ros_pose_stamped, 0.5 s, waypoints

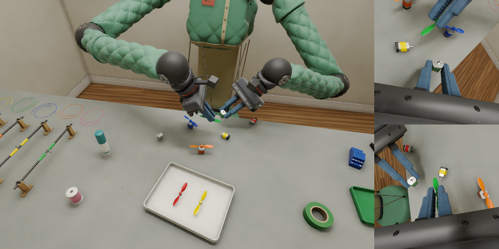R 778 95 83, -17 53 -83, 99 11 -13, 7. L 709 137 53, 30 -65 -70, -70 -64 30, 19. Camera 1293 150 524, -71 -19 -68, -26 97 0
right_pose: {position: {x: 0.7785, y: 0.0947, z: 0.0827}, orientation: {x: -0.651, y: -0.702, z: -0.143, w: 0.252}}
right_gripper: {position: 0.0070}
left_pose: {position: {x: 0.7088, y: 0.1368, z: 0.0527}, orientation: {x: 0.864, y: -0.319, z: 0.276, w: 0.276}}
left_gripper: {position: 0.0186}

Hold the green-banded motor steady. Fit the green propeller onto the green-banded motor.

right_pose: {position: {x: 0.7440, y: 0.0944, z: 0.0715}, orientation: {x: -0.508, y: -0.772, z: -0.186, w: 0.334}}
right_gripper: {position: 0.0002}
left_pose: {position: {x: 0.7088, y: 0.1380, z: 0.0374}, orientation: {x: 0.796, y: -0.440, z: 0.354, w: 0.217}}
left_gripper: {position: 0.0137}
